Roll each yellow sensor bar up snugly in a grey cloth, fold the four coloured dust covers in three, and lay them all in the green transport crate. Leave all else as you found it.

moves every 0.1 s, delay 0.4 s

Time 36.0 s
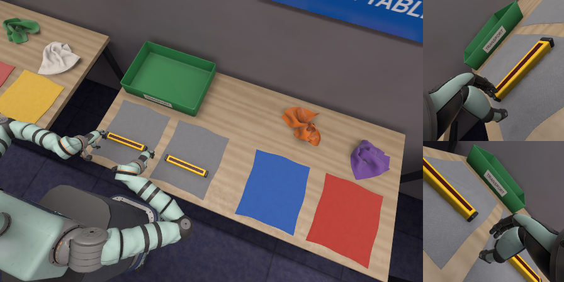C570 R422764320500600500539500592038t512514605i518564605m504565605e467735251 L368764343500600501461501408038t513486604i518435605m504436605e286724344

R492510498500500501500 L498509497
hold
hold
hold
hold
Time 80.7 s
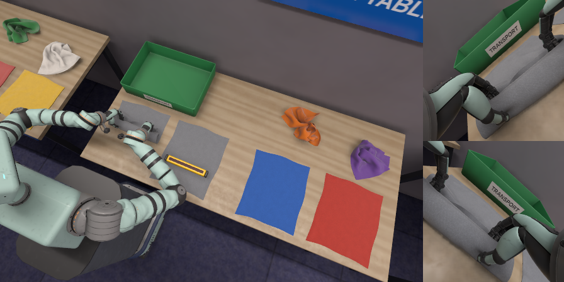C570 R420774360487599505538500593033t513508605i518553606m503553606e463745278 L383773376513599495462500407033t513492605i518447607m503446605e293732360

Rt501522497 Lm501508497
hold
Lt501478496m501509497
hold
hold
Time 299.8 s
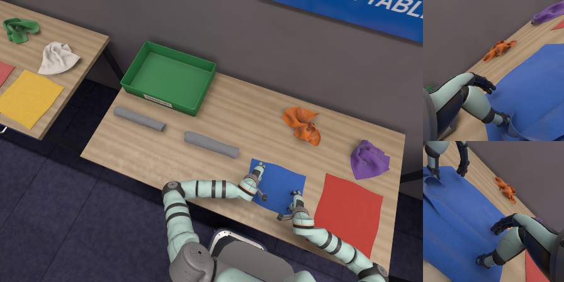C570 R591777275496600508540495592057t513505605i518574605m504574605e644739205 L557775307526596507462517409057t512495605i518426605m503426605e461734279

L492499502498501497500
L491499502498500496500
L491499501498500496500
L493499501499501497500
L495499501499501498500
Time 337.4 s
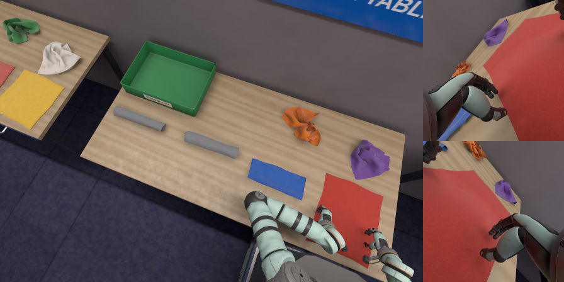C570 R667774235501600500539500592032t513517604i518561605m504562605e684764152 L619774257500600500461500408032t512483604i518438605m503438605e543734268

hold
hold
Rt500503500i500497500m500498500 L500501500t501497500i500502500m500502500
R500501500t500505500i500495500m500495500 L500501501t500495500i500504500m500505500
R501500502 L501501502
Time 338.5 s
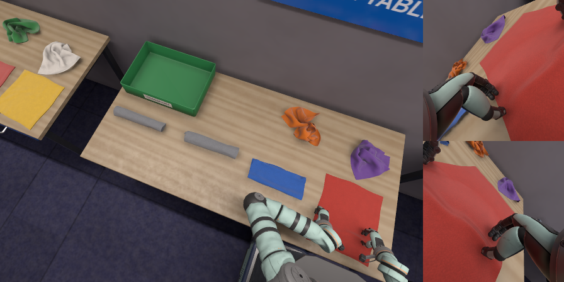C570 R667778236500600500538500592021t512521604i518555605m504556605e687763152 L619778258500600500461500408024t512481605i518444605m503445605e542734268

R501501503t500505500i500495500m500495500 L501501503t500494499i500503500m500505500
R501501503t500501500i500495500m500495500 L501501503t500493499i500503500m500505500
R501501502i500494500m500495500 Li500503501m500505500
R501500501i500494500m500495500 Lt500495500i500503501m500505500
Ri500494499m500495500 Lt500496500i500504500m500505500
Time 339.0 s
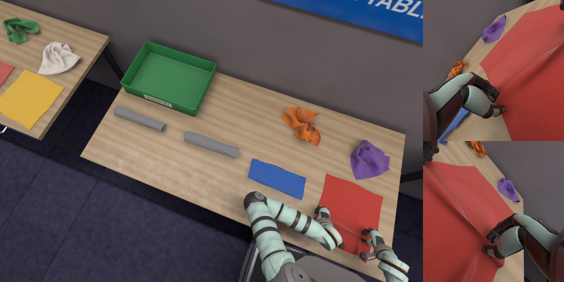C570 R668778237500600500538500592011t512525605i518548605m504549605e687763153 L620778259500600500462500408014t513476605i518448605m503452605e543733269

Ri500494498m500495500 Lt500496500i500505500m500505500
Rm500495500 Lt500495500i500505500m500505500
R500501499t501509498i500496499m500498499 Lt500495500i500505500
Rt501516495i499493497m500497497 Lt500494500i500506499
Rt502521493i498490495m500496496 Lt500498499
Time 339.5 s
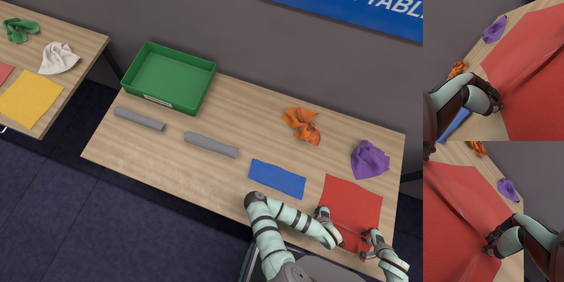C570 R668778238500600500538500592005t513524605i518540605m504542606e687763154 L620778260500600500462500408002t513470604i518454605m503459606e543733269

Ri498490495m500496497 Lt500491497i499506498m501503498
Lt501484494i498510496m501505497
Lt502479492i498513494m501506496
R500499500i497492496 L499500500
R500496501 L499497500i499512495
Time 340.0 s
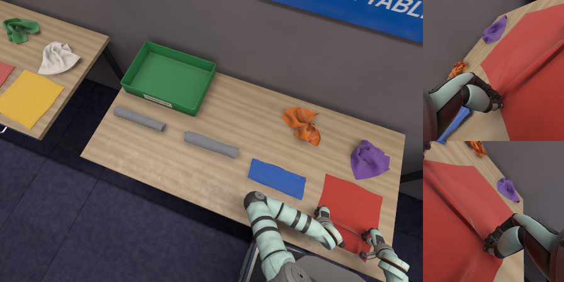C570 R668778238500600500538500592000t512527604i519537604m503540604e687763154 L620778260500600500462500408000t513469605i518457606m503462606e543733269

R501493502 L501494501
R501490503 L501490503m499503499
R501488504 L501488504t501483493
R502488505 L502489504
R502489505 L502490505
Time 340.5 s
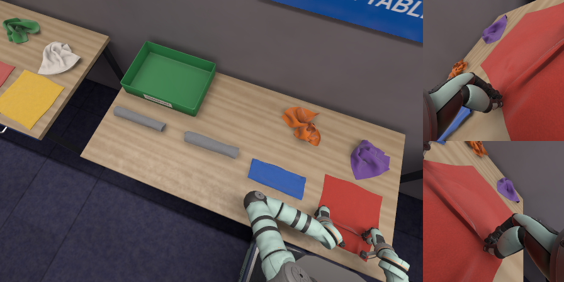C570 R668777238500600500538500592000t512527604i518537604m503540604e687763154 L620777261500600500462500408000t513466604i521458606m505465603e543733269

R503489505500500500500 L503489506
R503491505 L503491505
R502494505 L502493504
R501496503 L501495502
hold
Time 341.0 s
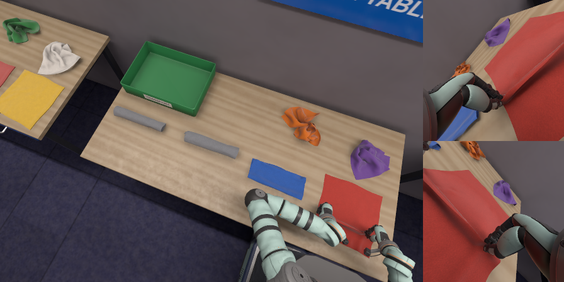C570 R669771242500600500538500592000t511527604i518537604m503540604e684764160 L622771264500600500461500408000t513465604i520458605m504466603e544730271

R500498499
hold
L500499500
hold
Rt503518494
R500499500
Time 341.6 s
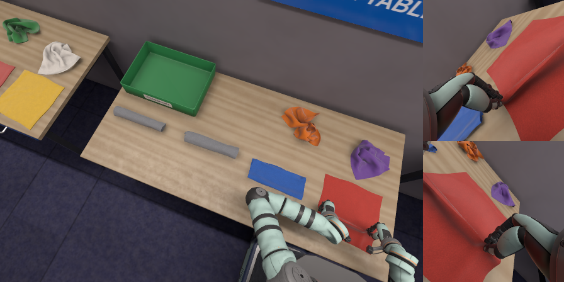C570 R670769243500600500538500592000t511527604i518537604m503540604e683764162 L623770265500600500462500408000t513465604i521458605m504466603e544729272

Rm501495498
R500499499
hold
Ri498491496
R500498500 L500498499
R501496502 L501495501
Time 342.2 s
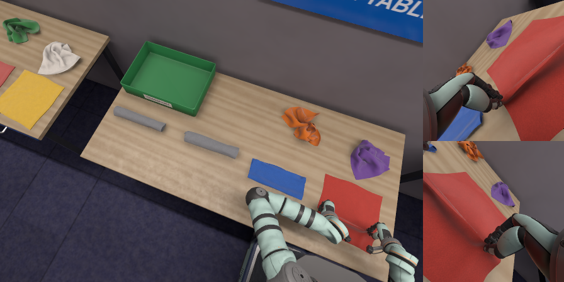C570 R670769243500600500538500592000t511527604i518537604m504540605e683764162 L623770266500600500462500408000t513465604i521458605m504466603e544729272

R502493504e502499508 L502492504
R503490506t503518494 L504490507
R504488508 L505488508
R505487509 L505487509
R505487510 L505487510
R505487510 L505487510e504489507
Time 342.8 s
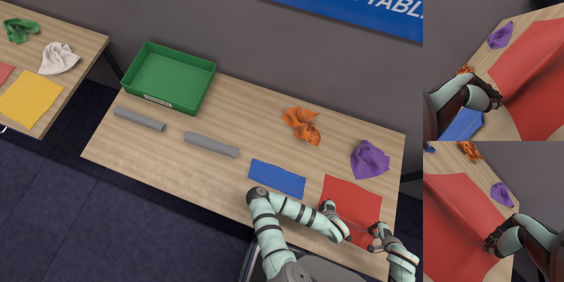C570 R671768245500600500538500592000t511528604i517538604m504540605e683764165 L623768267500600500461500408000t513465604i521458605m504466603e545728273

R504487510e507495517 L506487510e504488506
R505487510e515492517 L506487510
R506487510e510493516 L506487510
R506488510 L506488510
R505488510 L506488510
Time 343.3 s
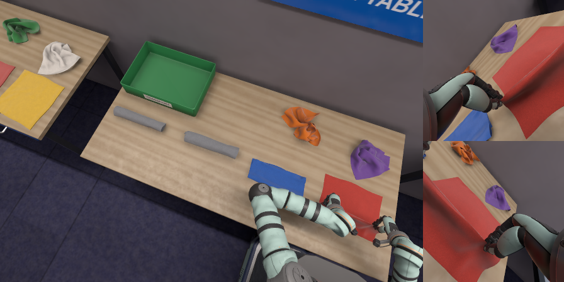C570 R674762250500600500538500592000t511528604i517538604m504540605e681764173 L626762272500600500462500408000t513465604i521458605m504466603e547723276

R505488511 L505488510
R506489510e510492515 L505489510
R505491508e515491511 L505491508
R504493505e512493508 L504493505
hold
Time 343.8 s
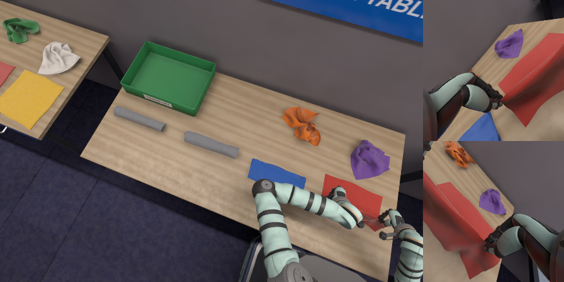C570 R677755257500600500538500592000t511528604i517538604m504540605e684760183 L630755279500600500461500408000t513465604i520458605m504466603e549718278

L499498500
R499498499
hold
hold
hold
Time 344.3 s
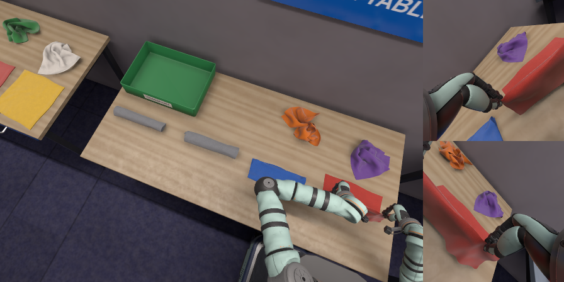C570 R680752260500600500538500592000t511528604i517538604m504540605e689757186 L632752282500600500462500408000t513465604i521458605m504466603e550716279

R500495499500499500500 L500495499
R499491499 L500491498
R499489497 L499490497500499500500
R499489495 L498490496
R497491493e498500502 L497491493501500499500
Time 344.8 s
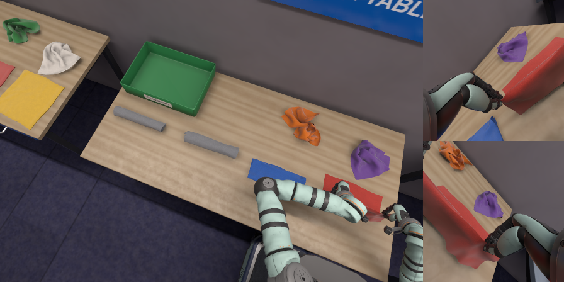C570 R679752260500600500538500592000t511528604i517538604m504540605e689757186 L632752283500600500462500408000t513465604i520458605m504466603e550716279

R495494491501500500500e503500497 L495494490
R495497489502500499500e502502494 L495497489501500499500
R495499488e500503492 L495499489502500499500
R495502489501500499500e502503490 L495502489
R495504491502500499500e505502488 L495504490502500500500
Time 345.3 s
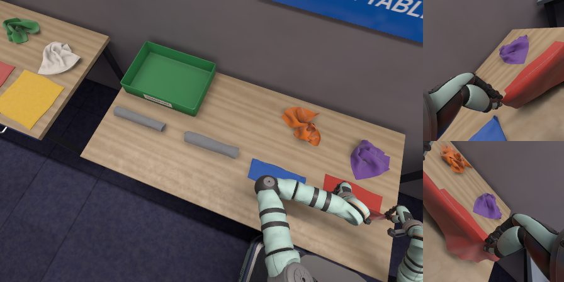C570 R678748258500600500538500593000t511528604i517538604m504540605e686757189 L631748280501600501462501407000t513465604i520458605m504466603e551714280

R496507491502500500500e509502485 L496507491502500499500
R497509492502500500500e511501484 L497509492502500499500
R497508493502500499500 L498508493
R498506495 L498506495501500500500
R499503497t503519494 L498503497
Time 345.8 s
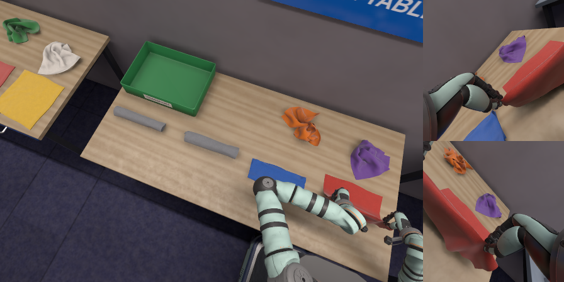C570 R676750253502600504538495593000t511527605i517538604m504539605e688759181 L628750275503600504462505408000t513465604i520458605m504466603e549716279

L499500498
hold
Ri498490495 L500498499
Rm500495498
hold
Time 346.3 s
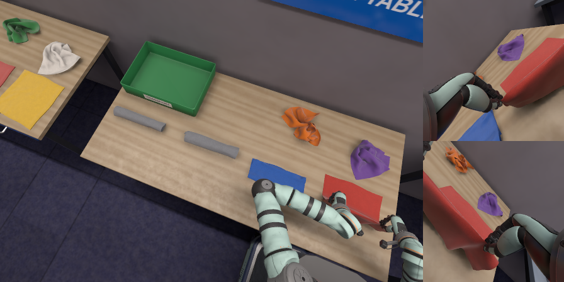C570 R675753251502600506538494592000t512528605i517538604m504539605e691759177 L627753273503600506462507408000t513465604i520458605m504466603e548718278

Rt502519493i497490495
hold
hold
hold
hold
hold
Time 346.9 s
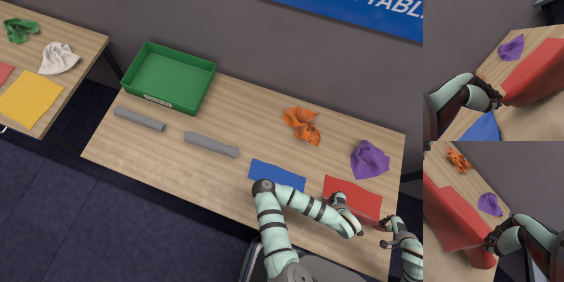C570 R675753251502600506538494592000t512528605i518538604m505538605e691759177 L628753273503600506462507408000t513465604i520458605m504466603e549718278

hold
hold
hold
hold
hold
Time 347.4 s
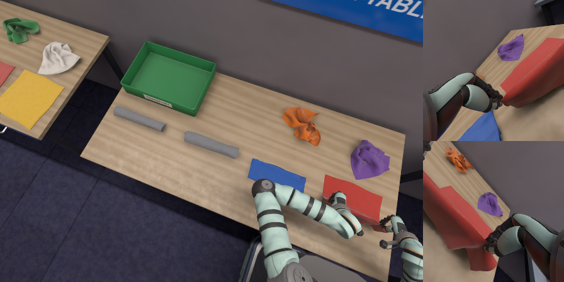C570 R675753251502600506538494592000t512528605i517539604m505538605e691759177 L628753273503600506462507408000t513465604i520458605m504466603e549718278

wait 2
R499500497501500500500 L499500498501500500500
R499502495 L497502496
R498504492501500499500 L496504493501500500500
R498505491502500499500 L495505491502500499500
R497505490 L494505491502500499500
R497506490502500500500 L495506491
R497506490502500499500 L495506491502500500500
